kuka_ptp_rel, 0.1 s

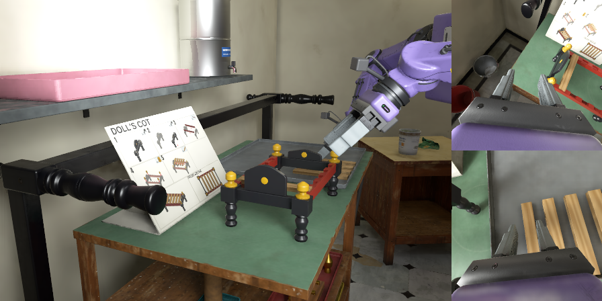R joints 36 78 96 130 -18 84 83, 398 -340 828, 55 -31 -77, -48 -88 1, 40. L joints 92 76 79 127 31 62 42, 542 259 1027, 70 -10 -71, -14 -99 0, 50. Torso joints 809. Base. Camera 793 993 1204, -5 -97 -25, -100 5 -1

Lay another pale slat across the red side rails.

R: PTP_REL {A1 -0.14, A2 -0.24, A3 -0.31, A4 -0.63, A5 -0.24, A6 -0.52, A7 0.51}
